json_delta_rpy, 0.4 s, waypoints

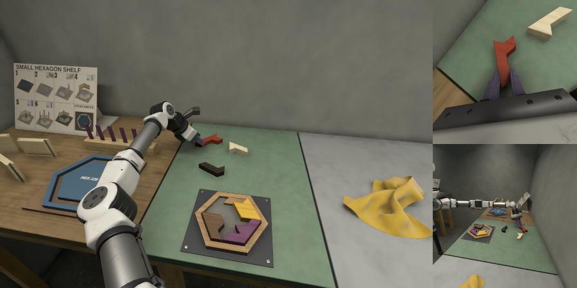R 961 -133 26, 23 -58 -78, -93 -36 0, 23. Base. Camera 255 -22 531, 78 -20 -59, -25 -97 0

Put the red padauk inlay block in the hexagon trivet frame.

{"arm": {"position": {"x": -1.4, "y": 0.3, "z": 29.1}, "rotation": {"roll": 0.2, "pitch": 0.0, "yaw": -0.3}, "grip": 0.00}, "base": {"forward": -0.8, "left": 0.1, "turn_left": 0.0}}
